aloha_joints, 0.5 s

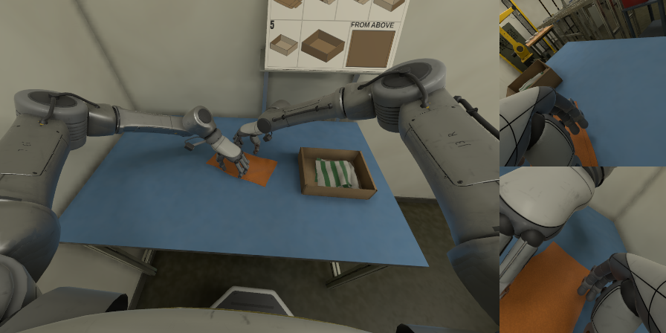R joints 91 26 -107 79 110 -19 -12, 700 69 846, 1 3 -100, 32 95 3, 56, tips 13 15 134, 24 87 136, 7 87 135, -11 87 131. L joints 73 51 -99 80 -41 48 87, 580 117 838, 0 -3 -100, 29 96 -3, 56, tips 13 -15 134, 25 -87 135, 6 -87 135, -11 -87 131. Torso joints 718. Base. Head 5 50. Camera 134 8 1412, 64 5 -77, 9 -100 0
[1.279, 0.882, -1.723, 1.398, -0.716, 0.845, 1.526, 0.54, 0.013, -0.015, 0.134, 0.025, -0.087, 0.135, 0.006, -0.087, 0.135, -0.011, -0.087, 0.131, 1.580, 0.450, -1.866, 1.371, 1.915, -0.336, -0.211, 0.54, 0.013, 0.015, 0.134, 0.024, 0.087, 0.136, 0.007, 0.087, 0.135, -0.011, 0.087, 0.131, 0.718, 0.000, 0.000, 0.000, 0.086, 0.871]

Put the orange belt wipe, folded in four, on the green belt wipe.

[1.279, 0.878, -1.722, 1.392, -0.714, 0.847, 1.525, 0.54, 0.012, -0.014, 0.134, 0.025, -0.087, 0.135, 0.006, -0.088, 0.135, -0.011, -0.087, 0.132, 1.579, 0.452, -1.866, 1.373, 1.914, -0.336, -0.210, 0.54, 0.013, 0.015, 0.134, 0.025, 0.088, 0.135, 0.007, 0.087, 0.135, -0.011, 0.087, 0.131, 0.718, 0.000, 0.000, 0.000, 0.087, 0.871]
